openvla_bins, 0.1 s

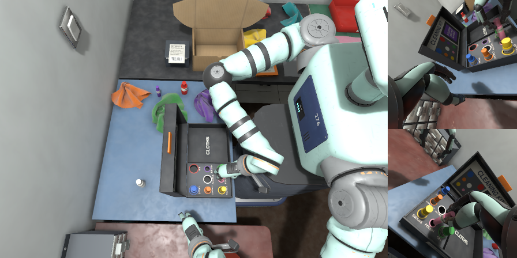R 108 169 751, -2 38 92, -100 0 -2, 6, tips 13 29 104, 18 49 105, 3 47 104. L -7 310 671, -3 38 92, 58 76 -30, 40, tips 13 -13 105, 18 -66 106, 3 -66 105. Base. Camera 870, 2 -39 -92

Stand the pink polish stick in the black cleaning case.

128 129 130 128 128 128 0 128 128 128 128 128 128 128 129 128 128 128 128 128 128 128 129 128 128 128 128 128 128 128 128 128 128 128 128
